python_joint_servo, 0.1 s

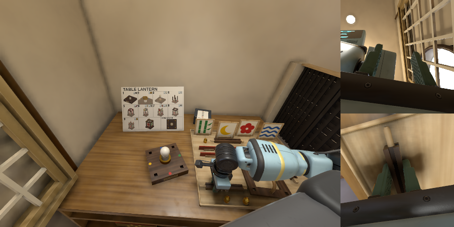R joints 54 65 -73 125 61 -82 -10, 312 -296 871, 0 -1 -100, 94 -35 0, 21. L joints -44 10 -6 117 9 89 -6, 120 265 1047, 48 5 87, 4 100 -8, 52. Torso joints 511. Base. Camera 106 -26 1453, 78 -25 -57, -30 -95 0
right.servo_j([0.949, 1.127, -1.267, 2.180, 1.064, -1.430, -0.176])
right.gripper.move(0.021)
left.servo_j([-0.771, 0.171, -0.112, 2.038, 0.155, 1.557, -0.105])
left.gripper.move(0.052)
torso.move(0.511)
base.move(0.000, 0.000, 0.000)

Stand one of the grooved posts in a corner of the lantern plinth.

right.servo_j([0.955, 1.130, -1.262, 2.188, 1.073, -1.438, -0.175])
right.gripper.move(0.000)
left.servo_j([-0.757, 0.176, -0.116, 2.035, 0.156, 1.566, -0.096])
